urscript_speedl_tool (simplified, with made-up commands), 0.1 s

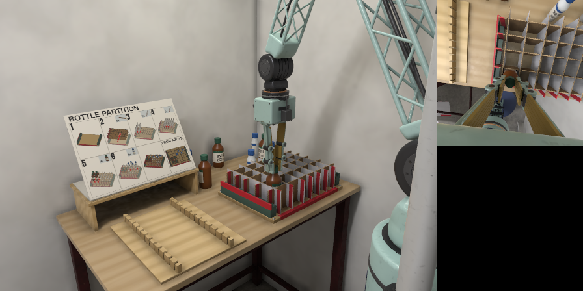R 179 446 1120, 0 100 0, 78 0 62, 29. Camera 620, -1 31 95, 100 4 0

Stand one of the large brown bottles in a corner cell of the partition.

speedl(in_tool([-0.003, -0.001, 0.022, 0.00, 0.00, 0.00]), a=5)
rq_move(226)
